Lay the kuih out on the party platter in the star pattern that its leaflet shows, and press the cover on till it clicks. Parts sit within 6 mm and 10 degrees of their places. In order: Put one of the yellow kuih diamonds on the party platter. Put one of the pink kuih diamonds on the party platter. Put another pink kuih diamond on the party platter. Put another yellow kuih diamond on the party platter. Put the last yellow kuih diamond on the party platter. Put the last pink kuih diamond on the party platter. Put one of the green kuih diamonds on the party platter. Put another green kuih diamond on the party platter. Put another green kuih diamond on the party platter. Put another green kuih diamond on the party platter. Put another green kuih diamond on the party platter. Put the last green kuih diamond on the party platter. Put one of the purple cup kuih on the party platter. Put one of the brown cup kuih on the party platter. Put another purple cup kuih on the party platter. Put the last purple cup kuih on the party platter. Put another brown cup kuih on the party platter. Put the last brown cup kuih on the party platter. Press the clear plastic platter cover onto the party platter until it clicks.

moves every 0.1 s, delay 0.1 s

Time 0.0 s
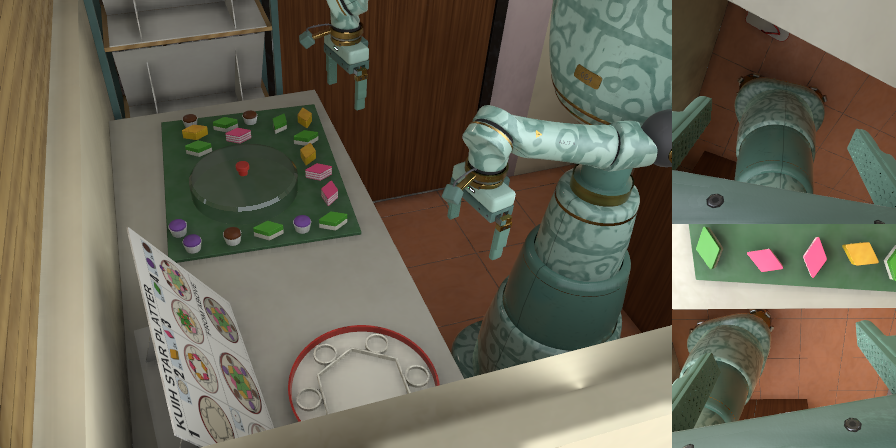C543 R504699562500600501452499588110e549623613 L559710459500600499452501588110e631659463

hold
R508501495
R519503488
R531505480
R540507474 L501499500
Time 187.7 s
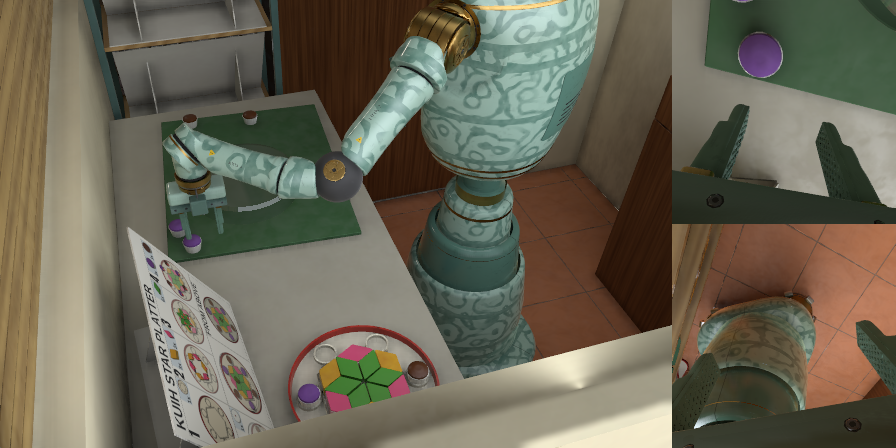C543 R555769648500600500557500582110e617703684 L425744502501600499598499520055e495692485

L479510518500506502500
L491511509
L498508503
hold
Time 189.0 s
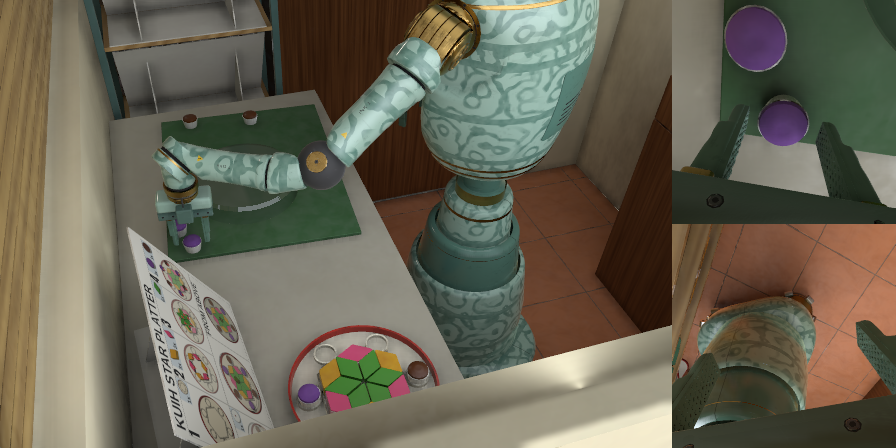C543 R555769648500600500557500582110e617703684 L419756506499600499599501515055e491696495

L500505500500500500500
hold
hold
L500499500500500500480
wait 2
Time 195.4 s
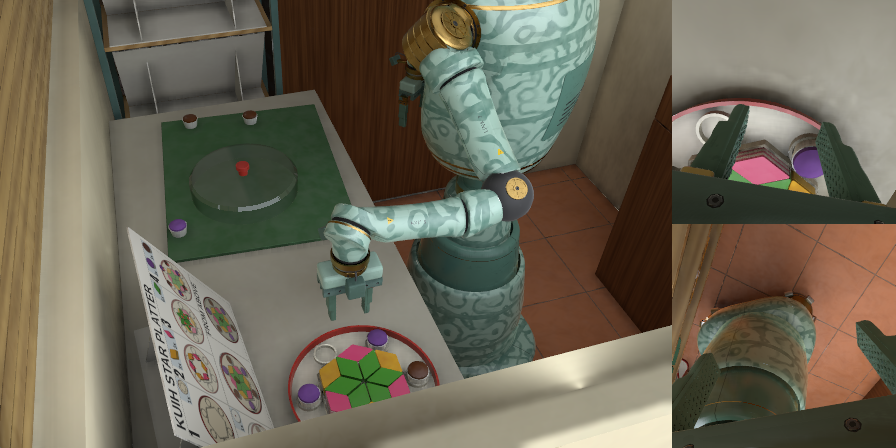C543 R555769648500600500557500582110e617703684 L498749454499600500595501532055e570695469

L456493531500484500500e462498486
L456493532500483500500e459498488
L456493532501482500500e456497490
L456494532501482500500e454495492
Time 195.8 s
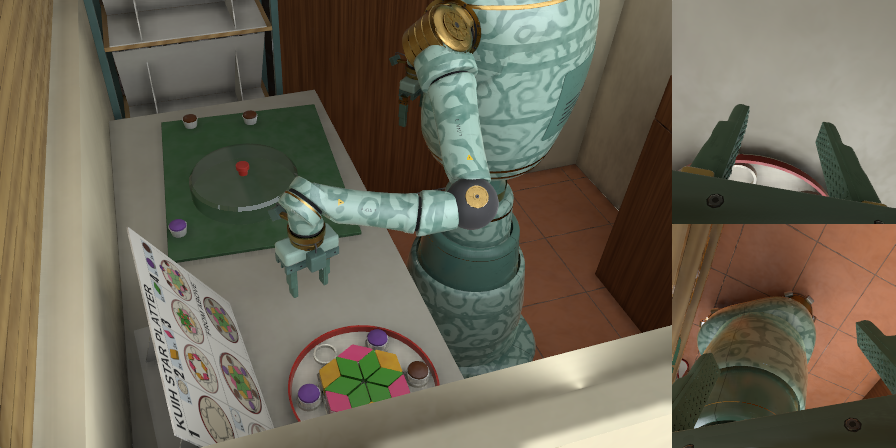C543 R555769648500600500557500582110e617703684 L479747468500600500584500555055e552693463

L456494532500482500500e452494495
L456494532500482500500e451493498
L456495532500482501500e451492502
L456495532501482501500e450489505
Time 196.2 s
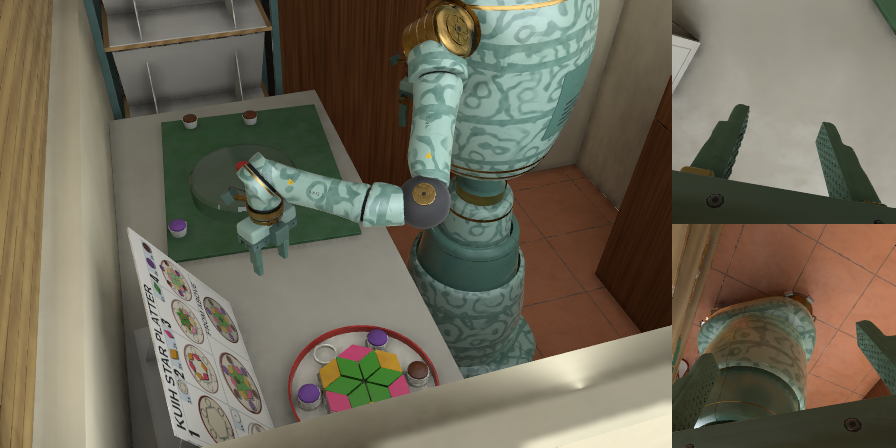C543 R555769648500600500557500582110e617703684 L460744482500600499566501575055e530690463

L456495533501482501500e450488509
L456496533501482500500e450487513
L455497533501482501500e451489519
L455498533500483501500e455496526
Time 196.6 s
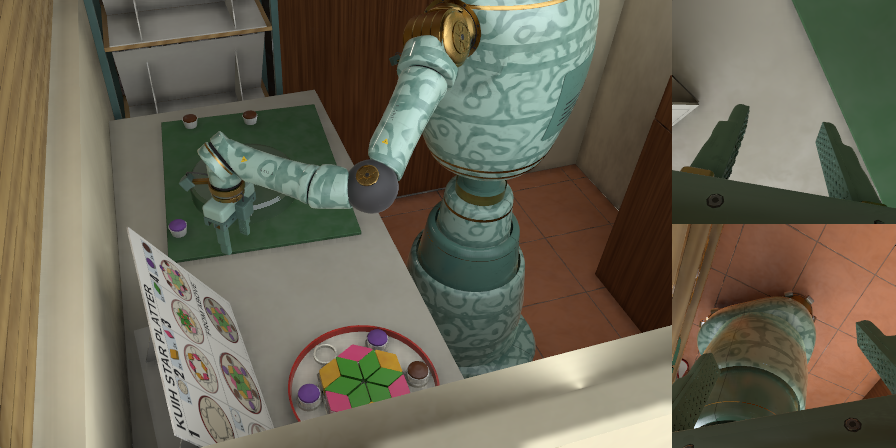C543 R555769648500600500557500582110e617703684 L441743496501600499543500590055e508684468

L455499533500483501500e459506535
L455500533501484501500e462513544
L455501534501485501500e464514551
L458504533501487501500
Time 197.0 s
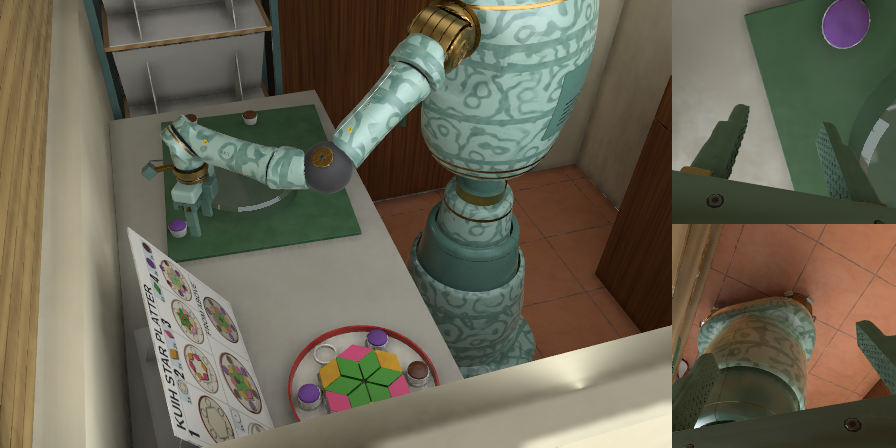C543 R555769648500600500557500582110e617703684 L422743509501600499519500598055e490688487

L462506531500489502500
L472508524500492502500
L485511514500496501500
L495511507500499501500
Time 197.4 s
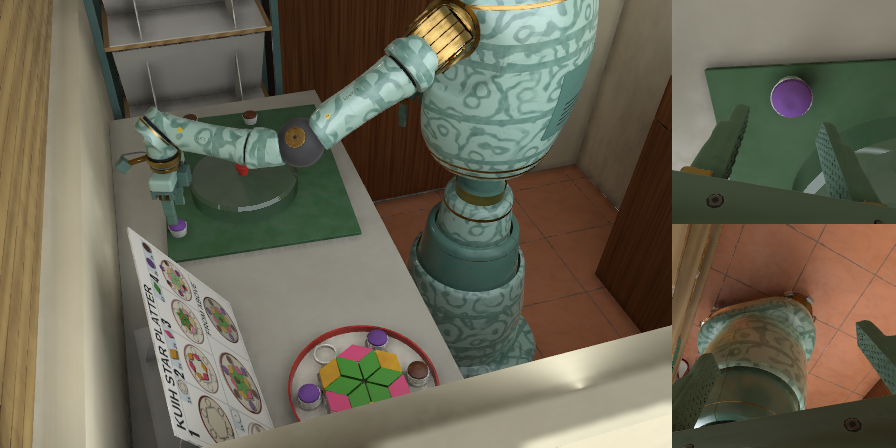C543 R555769648500600500557500582110e617703684 L409747518501600500506500600055e481688504

L499506503
hold
hold
hold
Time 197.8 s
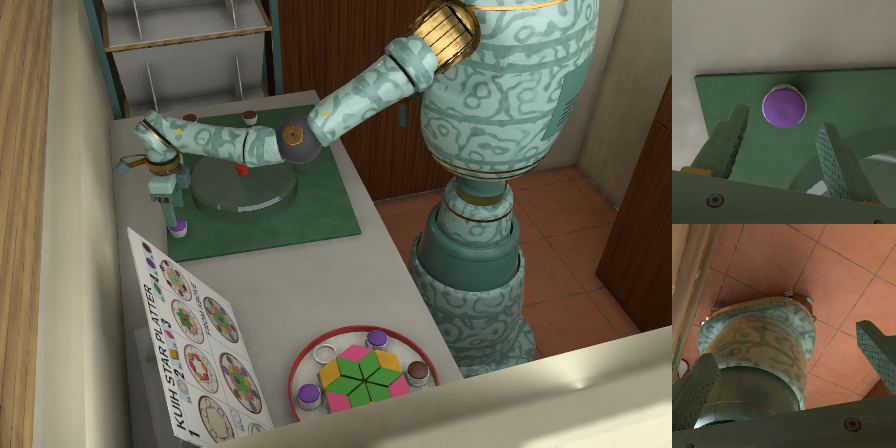C543 R555769648500600500557500582110e617703684 L409748519500600500506500600055e481688505

hold
L500507500
L500515500
L500518500
L500518500
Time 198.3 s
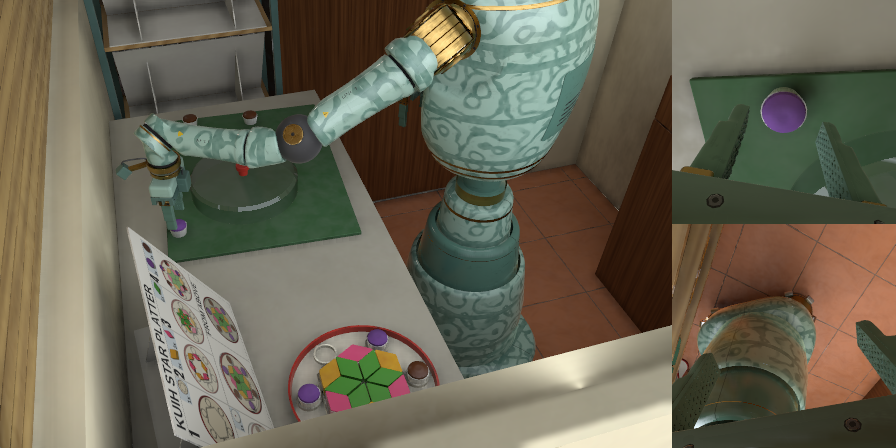C543 R555769648500600500557500582110e617703684 L409752519500600500506500600055e480689507

L501514500
L501509500
L500505500
hold
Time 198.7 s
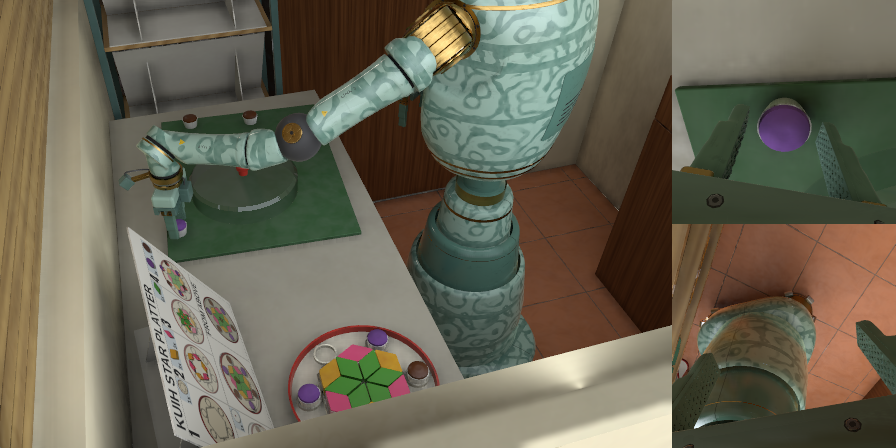C543 R555769648500600500557500582110e617703684 L409758519500600500507500600055e480690510

hold
hold
L501499500500500500480
hold
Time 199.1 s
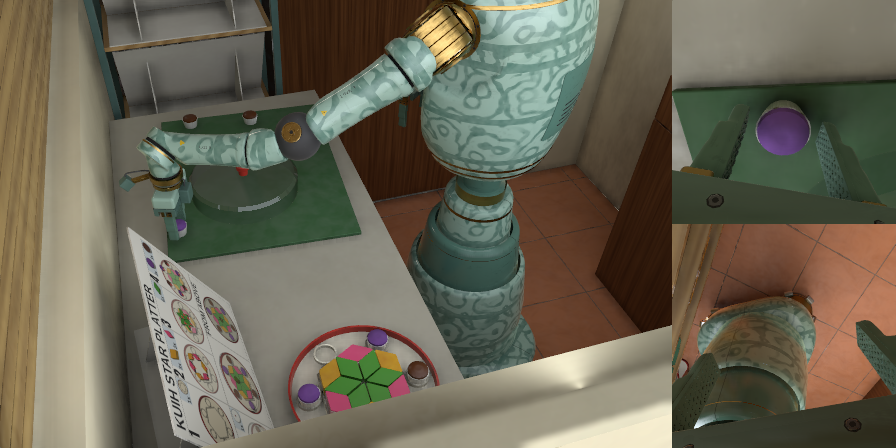C543 R555769648500600500557500582110e617703684 L409758519500600500507500600041e480690510

hold
hold
L502497498500499500500
L505493495500498500500
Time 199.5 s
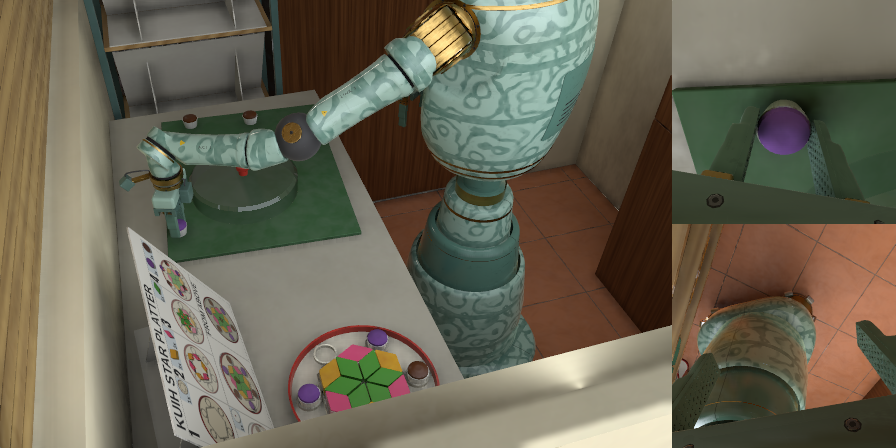C543 R555769648500600500557500582110e617703684 L409757519500600500506500600040e480690509

L512491487500495500500
L522491476500491500500
L531492468501487500500
L536493462501485499500
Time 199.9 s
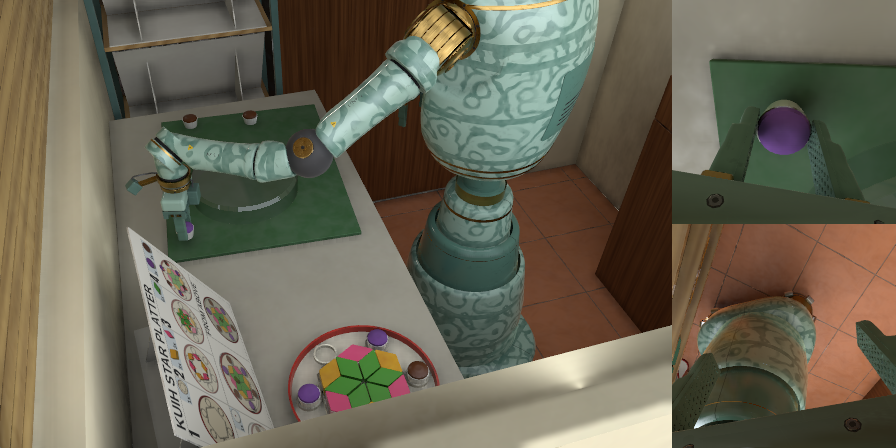C543 R555769648500600500557500582110e617703684 L418754510499600499493500600040e489692493

L539494460500484499500
L539494460500483499500
L539494461501482499500
L538494461501482499500e535479463
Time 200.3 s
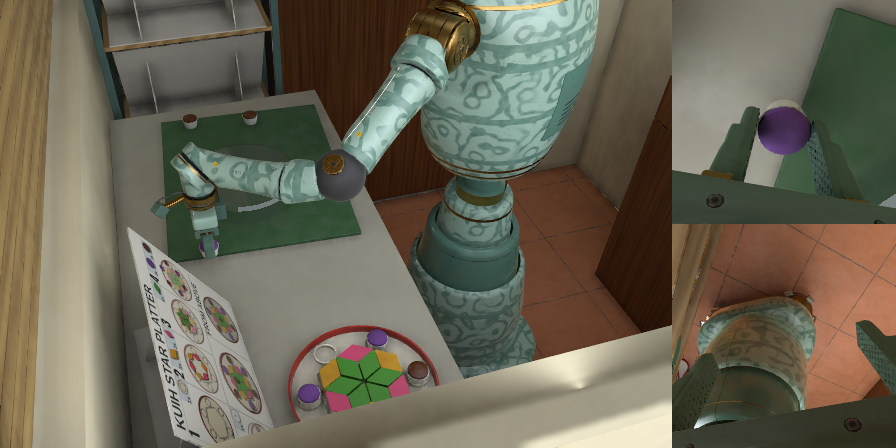C543 R555769648500600500557501582110e617703684 L434752493499600500469500595040e503685472

L538495462500481499500e536489472
L538495462500481499500
L537495462500481499500
L536495461499481499500
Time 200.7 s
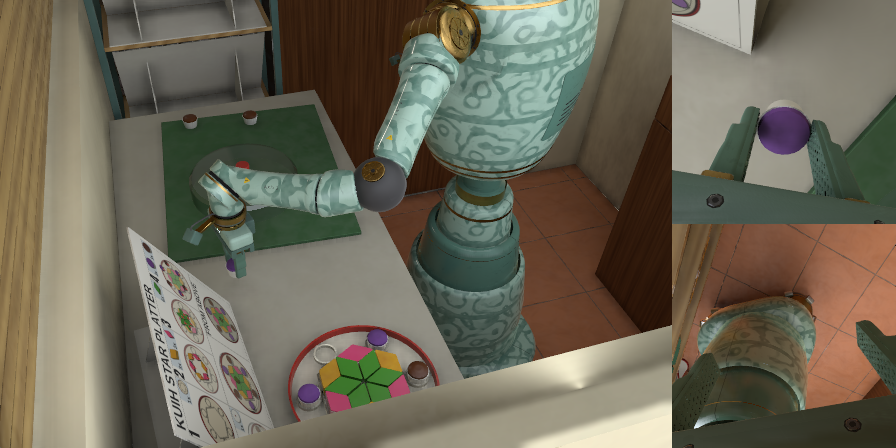C543 R555769648500600500557501582110e617703684 L450749477499600501444499583040e520682461

L536496462499481499500
L536496463499481499500
L536496463500481499500e538503496
L536496463500481500500
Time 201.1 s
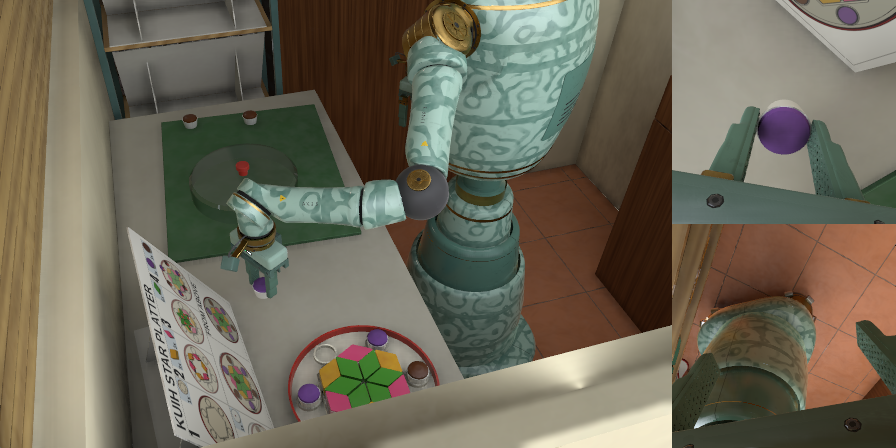C543 R555769648500600500557500582110e617703684 L467748459500600501421499562040e537682457

L535497464499481500500e535507502
L535497464499481499500e532510505
L535498464500481499500e529507505
L536498463500481500500e526507506
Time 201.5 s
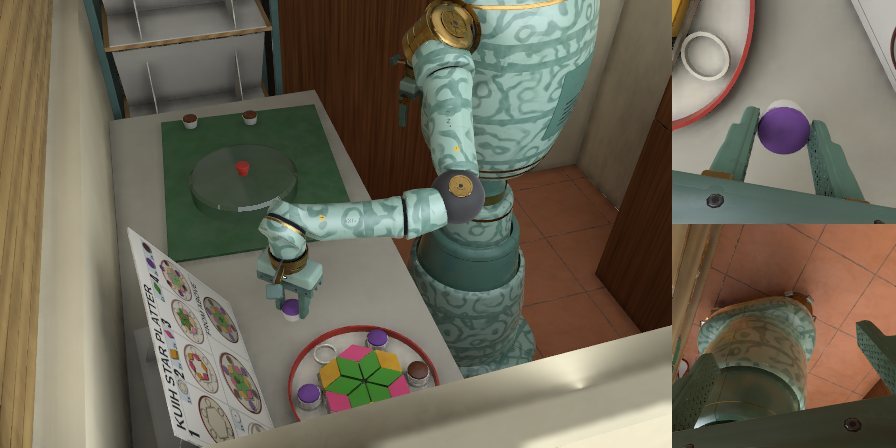C543 R555769648500600500557500582110e617703684 L480747446500600500409500541040e551685458

L536498463499482500500e524510509
L537499464499482500500e522505507
L538499463500482499500e519499504
L538499462500482499500e514503505
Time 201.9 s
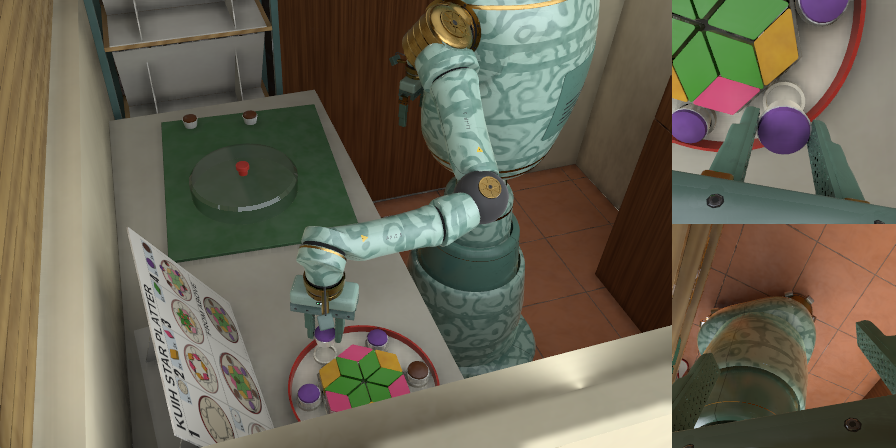C543 R555769648500600500557500582110e617703684 L495746429500600501401500514040e561687461

L538500462499482500500e510508507
L538501462499482500500e508504505
L538502462499483500500e505497500
L537503462499484500500e501495497
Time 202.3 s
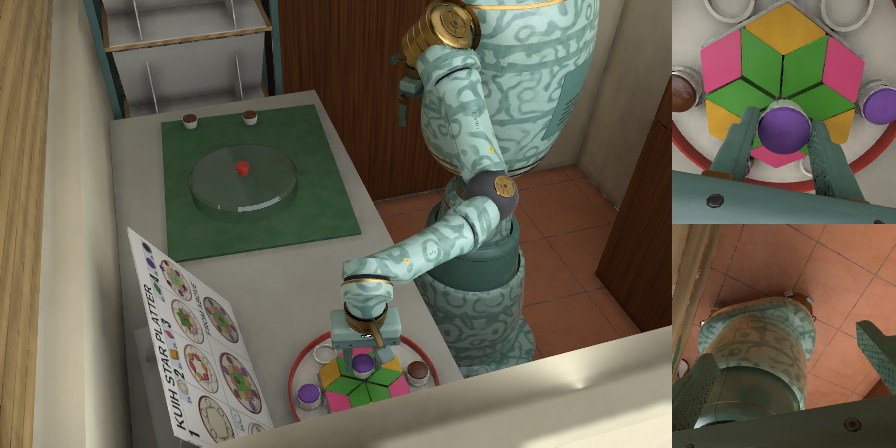C543 R555769648500600500557500582110e617703684 L512746413499600501401500487040e564688463

L535504464499486500500
L531505469499488500500
L522507477499491499500
L511511488
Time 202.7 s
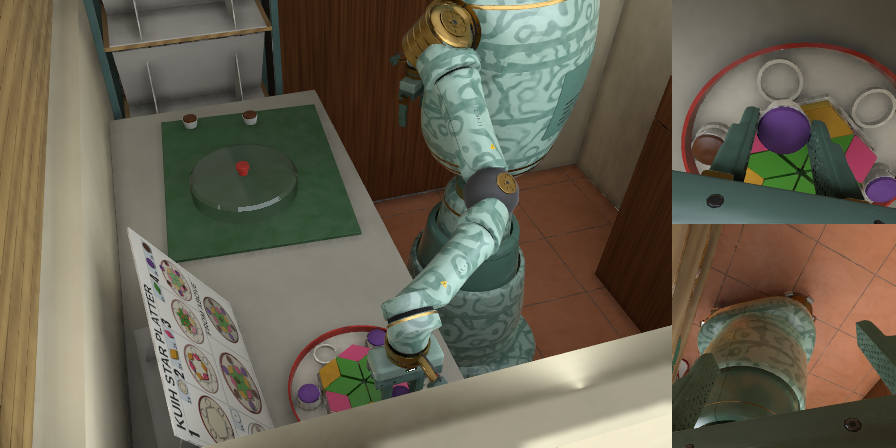C543 R555769648500600500557500582110e617703684 L525749399499600501405500469040e562686461

L504510495499499500500
hold
hold
hold
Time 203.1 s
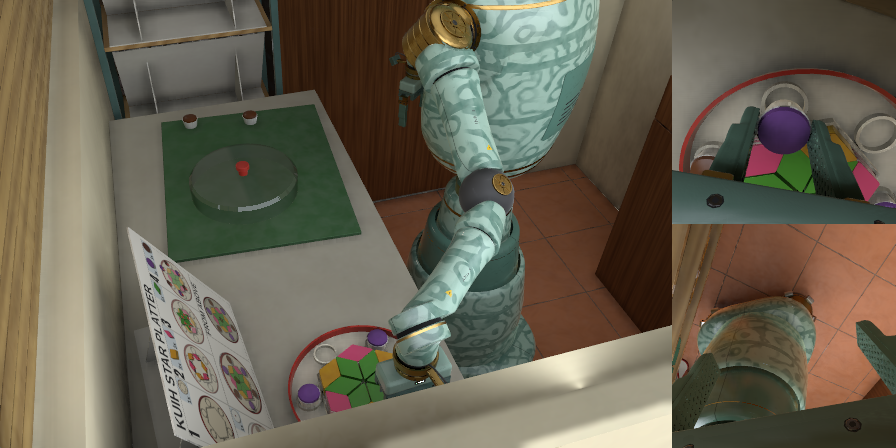C543 R555769648500600500557500582110e617703684 L526752398499600500405499468040e561686461

L499502500
L499505500
L500508501
L500511501
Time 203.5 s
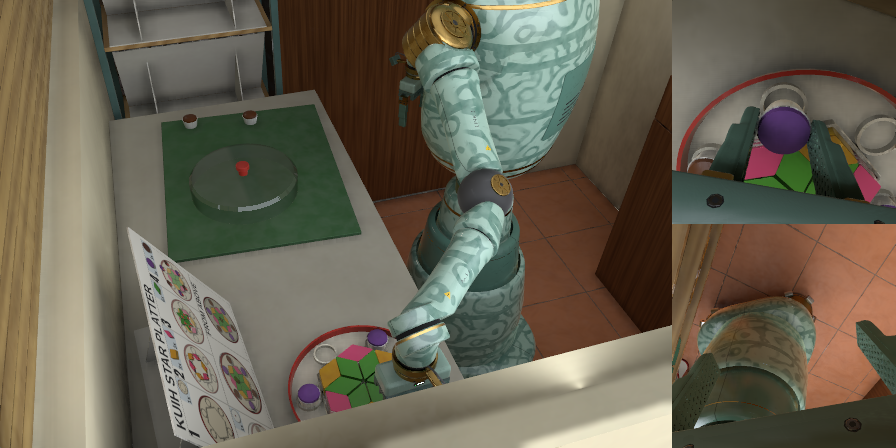C543 R555769648500600500557500582110e617703684 L526754398500600500405500468040e561687461

L500512500
L500511500
L500509500
L500506500
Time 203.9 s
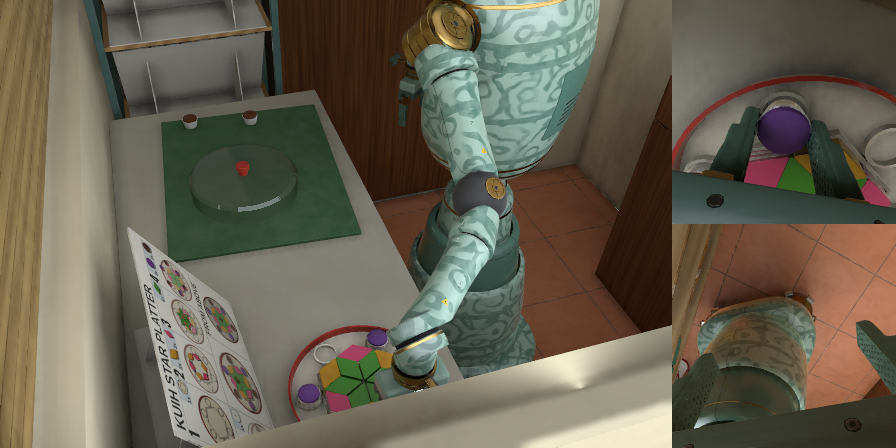C543 R555769648500600500557500582110e617703684 L526759398499600500405500468040e558689461

L500502500
hold
hold
L500500500500500500514
L500500500500500500507
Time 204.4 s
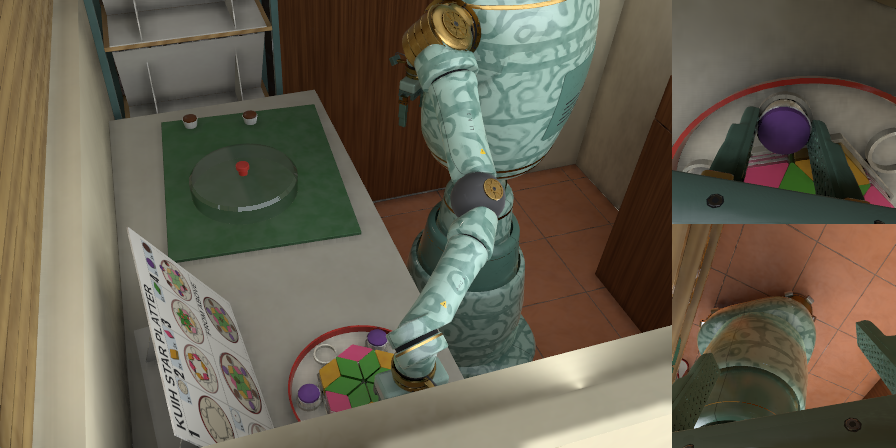C543 R555769648500600500557500582110e617703684 L526759398499600500405499468044e558689461

hold
hold
hold
hold
L501494500
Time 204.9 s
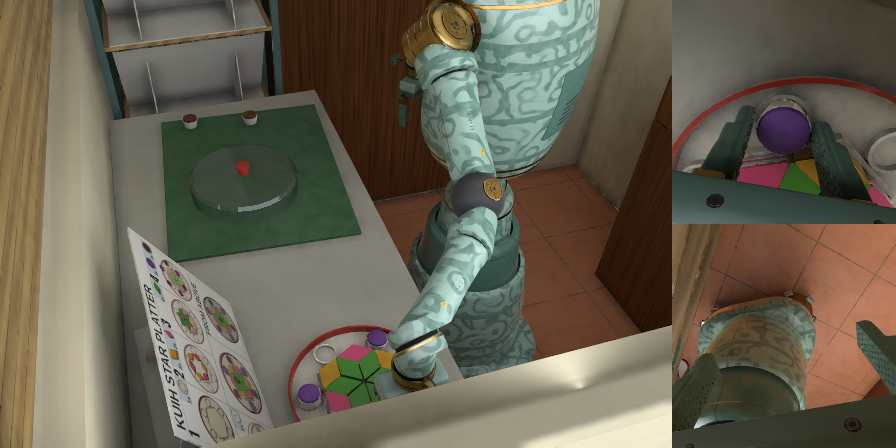C543 R555769648500600500557500582110e617703684 L526759398499600500405499468047e558689461

L500485500
L498483504500501500500
L496487512500503500500
L492491523501506500509
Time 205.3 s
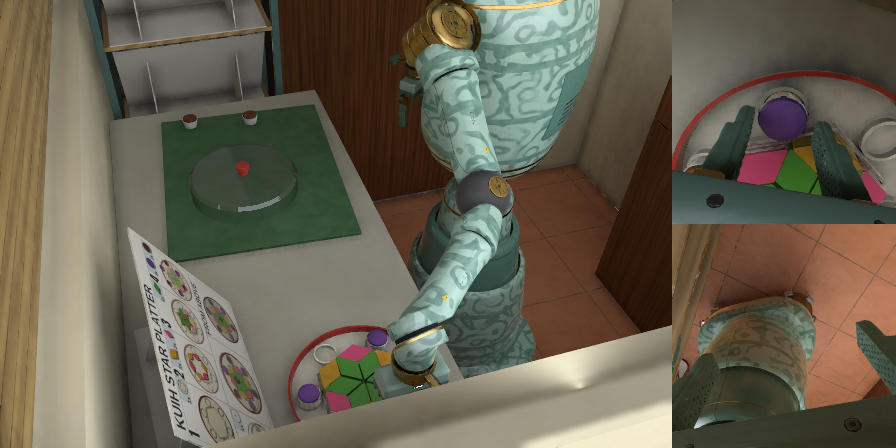C543 R555769648500600500557500582110e617703684 L525753400500600499405499470047e563688462

L486493536501510500500
L482494545500512500500e521511514
L480495550501513500500e518510514
L480495552501515500500e515507512
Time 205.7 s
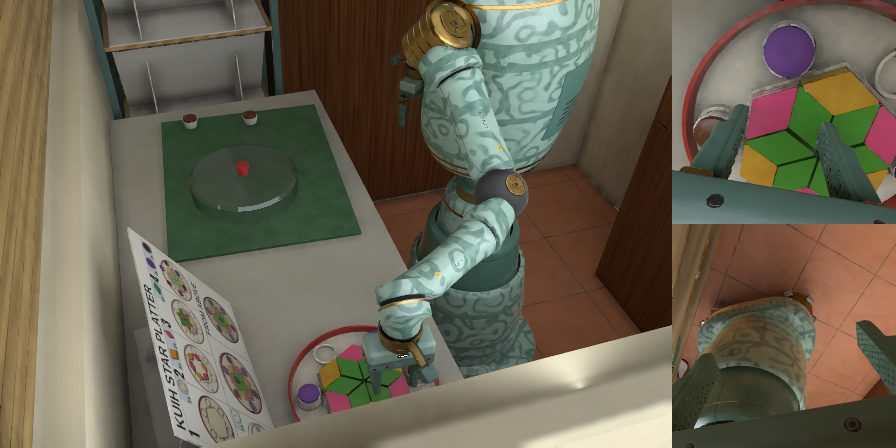C543 R555769648500600500557500582110e617703684 L519751415500600499401500484056e572692468

L480496551501515500500e511505509
L480497551502515500500e508503506
L480497552502516500500e504503504
L480496552501517500500e501502502
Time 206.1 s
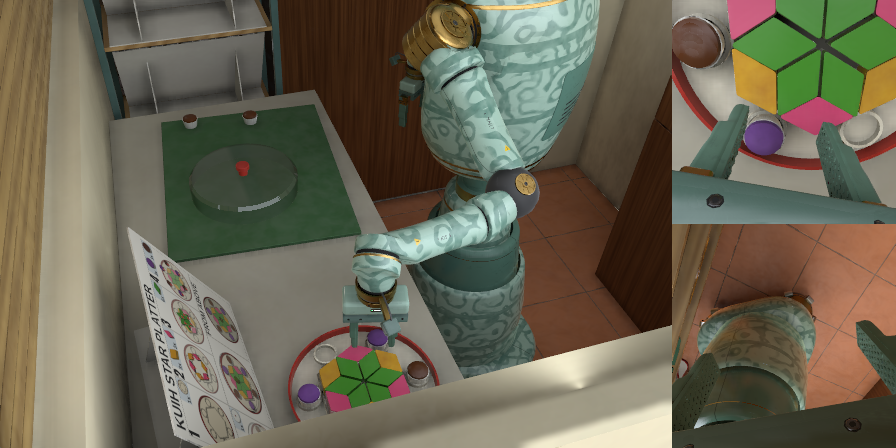C543 R555769648500600500557500582110e617703684 L511749437500600499400500506056e576693471

L479496551501517500500e497502500
L480497551501517500500e493502498
L480497551501517500500e489502496
L479497551501518500500e485502494
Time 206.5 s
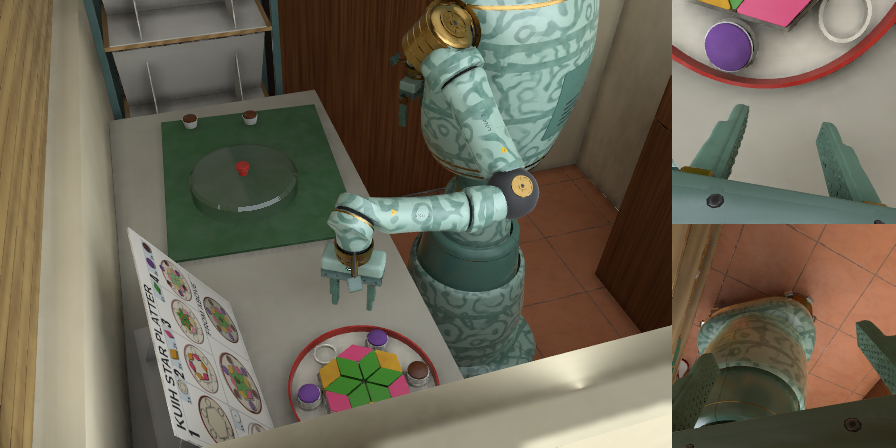C543 R555769648500600500557500582110e617703684 L503747460500600499405500531056e574694470

L479496551501518500500e480503493
L479496551501518500500e475503492
L480497551501518500500e469502491
L480497551501518500500e464503492
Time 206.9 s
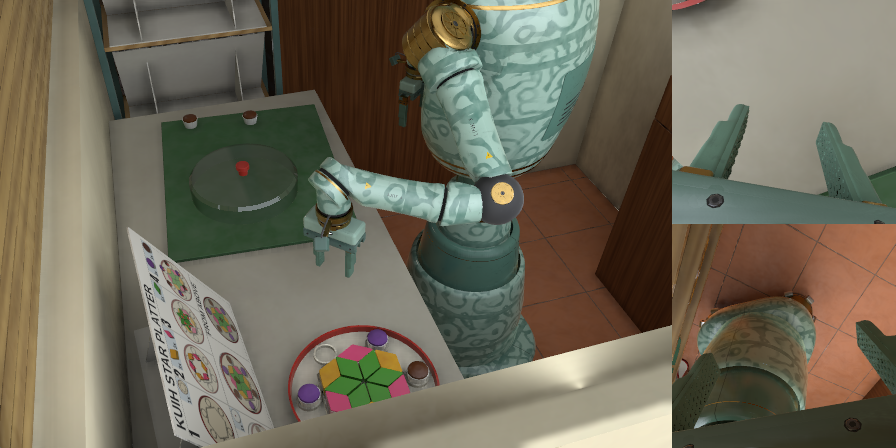C543 R555769648500600500557500582110e617703684 L494746482500600499417500555056e564695467

L480497551501518500500e459503493
L479496551501519500500e453503495
L479496552501519500500e448502498
L479497552501518500500e445501502
